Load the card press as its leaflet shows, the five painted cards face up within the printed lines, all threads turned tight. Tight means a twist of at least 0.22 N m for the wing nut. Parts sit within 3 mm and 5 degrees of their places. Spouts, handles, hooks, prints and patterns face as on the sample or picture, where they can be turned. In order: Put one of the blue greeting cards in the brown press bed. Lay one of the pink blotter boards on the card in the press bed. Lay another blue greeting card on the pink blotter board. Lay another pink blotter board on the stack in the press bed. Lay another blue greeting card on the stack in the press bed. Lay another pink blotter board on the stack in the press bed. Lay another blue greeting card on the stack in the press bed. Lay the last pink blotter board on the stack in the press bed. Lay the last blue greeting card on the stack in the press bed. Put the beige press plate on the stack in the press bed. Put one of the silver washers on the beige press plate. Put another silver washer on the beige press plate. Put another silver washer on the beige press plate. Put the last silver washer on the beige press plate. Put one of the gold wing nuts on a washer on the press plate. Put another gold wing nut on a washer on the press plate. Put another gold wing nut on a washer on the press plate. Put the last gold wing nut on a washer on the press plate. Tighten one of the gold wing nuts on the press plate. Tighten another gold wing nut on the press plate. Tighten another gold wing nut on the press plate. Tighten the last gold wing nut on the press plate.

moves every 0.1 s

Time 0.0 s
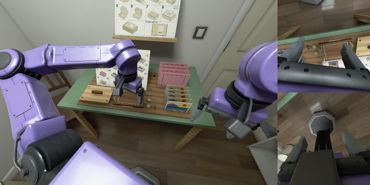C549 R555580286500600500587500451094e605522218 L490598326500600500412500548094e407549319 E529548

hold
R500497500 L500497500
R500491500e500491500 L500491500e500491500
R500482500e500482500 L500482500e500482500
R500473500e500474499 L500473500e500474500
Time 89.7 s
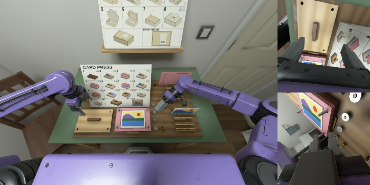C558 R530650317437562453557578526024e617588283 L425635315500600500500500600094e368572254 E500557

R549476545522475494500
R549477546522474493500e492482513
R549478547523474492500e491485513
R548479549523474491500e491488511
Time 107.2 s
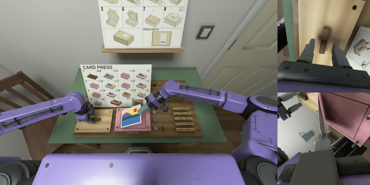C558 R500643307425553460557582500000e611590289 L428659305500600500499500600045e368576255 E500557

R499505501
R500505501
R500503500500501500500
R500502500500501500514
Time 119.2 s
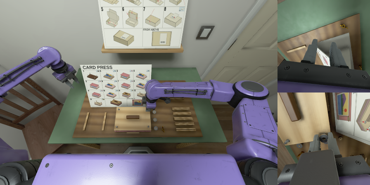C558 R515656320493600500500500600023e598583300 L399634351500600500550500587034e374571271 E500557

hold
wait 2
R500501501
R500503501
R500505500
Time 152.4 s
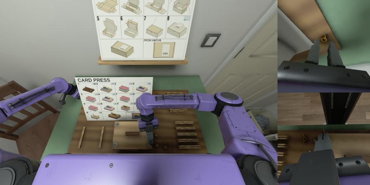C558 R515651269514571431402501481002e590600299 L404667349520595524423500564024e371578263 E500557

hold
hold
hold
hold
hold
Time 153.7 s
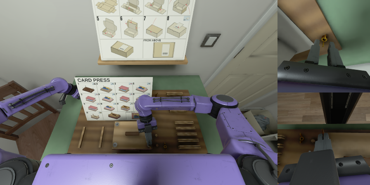C558 R514655270514568428402500481002e589604298 L404667349520595524423500564024e371578263 E500557

R500503500
R500500500
hold
hold
hold
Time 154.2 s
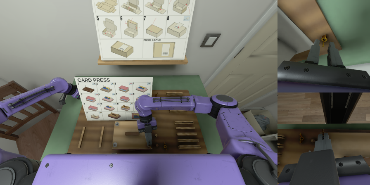C558 R514655269514568428402500481002e589604298 L404667349520595524423500564024e371578263 E500557

hold
hold
R500501500500506500500 L500502501
R500501500500512500500 L501505501
R501501500500521500500 L501509501
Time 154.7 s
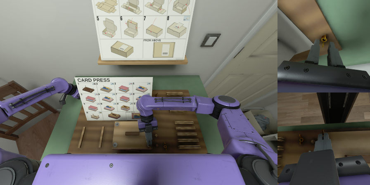C558 R514655270509568427401500488002e590604298 L404668349520595524423500564024e371579264 E500557

R501501500500527501500 L501512500
R501501500500533501500e543504469 L500511500
R502501499500537500500 L500507500500500500476
R502501499500539500500
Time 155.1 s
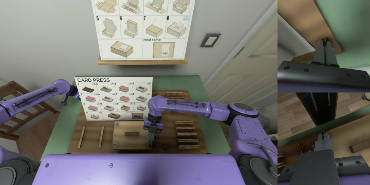C558 R515655269481568430403500526002e603605289 L404671349520595524423500564003e371579265 E500557

R502501499500539500500e545495456
R502501499500537500500
R501501499499534500500
R501501499499528500500
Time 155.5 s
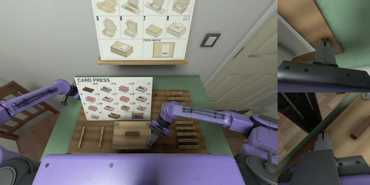C558 R515655269453568444423500563002e617602275 L404671349520595524423500564003e371579265 E500557

R501501499499522500528
R501501499500514500500 L499497500
L499491500
L499482497500501500500
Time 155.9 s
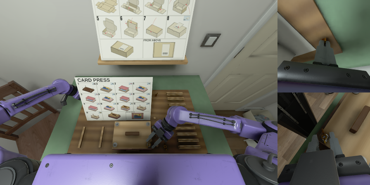C558 R515656269445568452434500575030e623599268 L404669349520595524423500564003e371579265 E500557

L498474492499501500500
R500500500 L496471476495501501500
R500499500 L493470460491501502500
R500496500 L493473443487501505500
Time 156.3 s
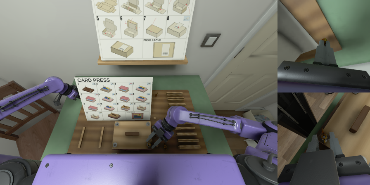C558 R515655269445568452434500575030e623599268 L402660340519597518424503564003e369576258 E500557

R501492501500500499493e501499499 L497474433485501507500
R504486506501499498500 L507476429484499510500
R509483514502498497500 L520477432484498512500
R517487530506497495500 L536480441485497513500
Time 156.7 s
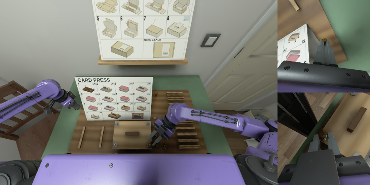C558 R517651272447570452433500574023e623598269 L406652318508600502422505563003e366575245 E500557

R523494546509496493500 L551484453487498512500
R525504561513496490500e496493514 L564490467491498509500
R523512570517497489500e491498517 L573495479
R519516574519498489500e489501519 L579500489499499502500e515503560
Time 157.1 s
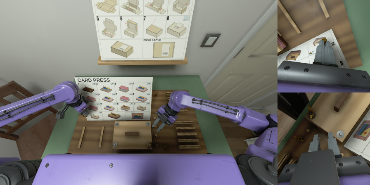C558 R525653291457582462430496571023e622595272 L426649307498600492421503561003e367574253 E500557

R517518574521499490500e488501519 L581502495502500499500e523505564
R515518574521499490500e486503519 L583504498505500497500e528507566
R513517574522499491500e485504519 L584504500507501495500e534507564
R511516575522499492500e484505519 L584504499509502494500e541507561
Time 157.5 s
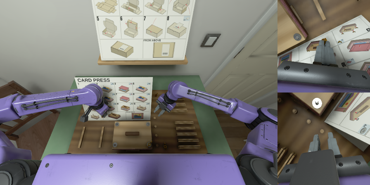C558 R530658316467593482428488568023e618595279 L453650307499600498421501561003e376576275 E500557

R509516575522499493500e483507518 L583504498510502493500e545509558
R508516575521500493500e481508518 L583502494510502493500e550509554
R506515574520500494500e479509517 L582501489510502492500e556510551
R505514569519501494500e479509516 L583498484511502492500e562509547
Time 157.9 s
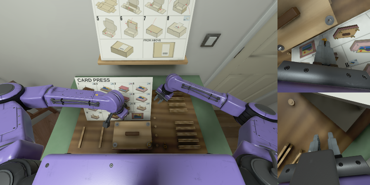C558 R532663341474597503426478564023e611598285 L480651305506599509422499563003e392578294 E500557

R503513560517501495500e481509514 L582497481511502492500e567509541
R502511543513501496500 L580496479510502491500e569511534
R501508527 L576497480509501491500e566511527
R501505513505501499500 L562501484507500491500e556511517
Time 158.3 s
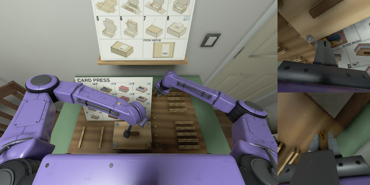C558 R533667355478596516425473561023e606600289 L505650299515597520423498564003e414581306 E500557

L546506489505500493500e541514509
L527509494503500495500e523513503
R499500500 L513509497
L504506500
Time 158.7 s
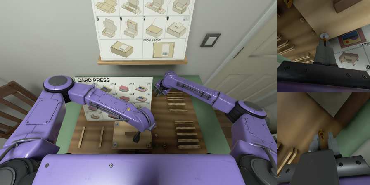C558 R533667355478596518426472561023e605601289 L514652297520595523423500564003e425585309 E500557

hold
L500501500
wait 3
L500501501
L500503501
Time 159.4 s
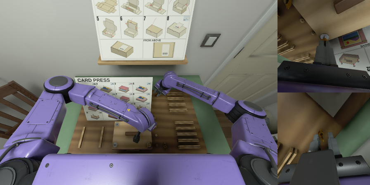C558 R533667355478596518426472561023e606601289 L515653297520595523423500564003e425586309 E500557

L500505500
L500507500
L500507500
L500508500
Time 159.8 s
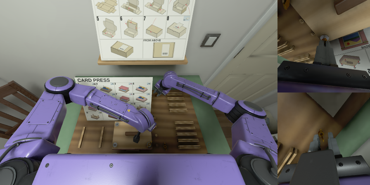C558 R533667355478596518426472561023e605601289 L515655297520595524423500564003e425587308 E500557

L499507500
hold
L500500500
hold
hold
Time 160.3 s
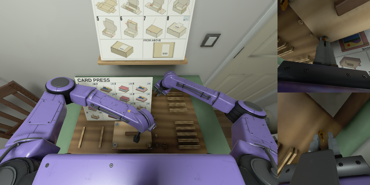C558 R533667355478596518426472561023e606601289 L515656297520595523423500564003e425587308 E500557

hold
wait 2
R500502499 L500500499500515500500
R500505498 L500501499500530500500e484501496
R500509498 L500501498500546500500
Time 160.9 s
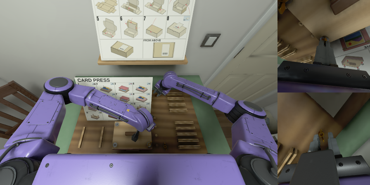C558 R533668355478596518426472561023e605601289 L515656297523595521432500574003e423587308 E500557

R500512499 L500501498500555500500e478501494
R500510500 L499501498501557500500
R500507500500500500477 L499501499501554500500e488501496
L499501499501543500500
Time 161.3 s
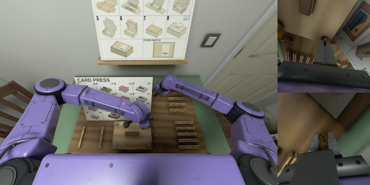C558 R533671355478596518426472561012e605602289 L515656296531595503488500599003e416587306 E500557

L499501499501532500527
L499501500500519500500
hold
hold
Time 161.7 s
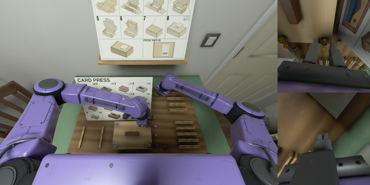C558 R533671355479596518426472561003e605602289 L515656296530595495516500599030e416587306 E500557

hold
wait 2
R499498500
R499493499 L500499500
R499485492499501500500 L500496500
